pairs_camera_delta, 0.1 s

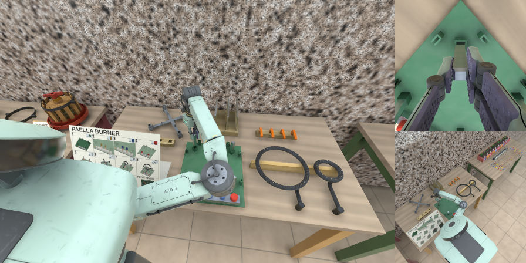R -17 20 898, 3 69 72, 79 -46 41, 15. Base. Camera 785, -3 -70 -72

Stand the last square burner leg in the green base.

position x=+1 y=+2 z=+1 grip=-15 | base forward=+0 left=+0 turn_left=+0.0
